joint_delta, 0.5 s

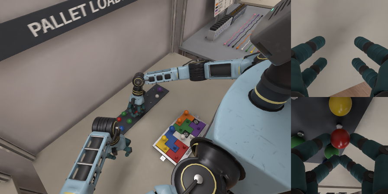R joints 59 6 -70 52 -101 71 23, 525 40 909, -10 41 -91, -97 -25 0, 23, tips 19 -18 131, 19 20 131, -19 6 130, -19 -6 130. L joints 83 73 -97 127 -100 81 -71, 375 264 1009, 0 0 -100, -58 -81 0, 40, tips 18 28 131, 19 -28 131, -19 -28 131, -19 28 131. Torso joints 813. Base. Camera 92 326 1651, 49 -43 -76, -73 -68 -8

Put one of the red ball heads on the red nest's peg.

R455626480886446553714485t500510497i500483494m500487493r500513493 L501501501501501501500500t500500500i500500500m500500500r500501500 T499 B500500500
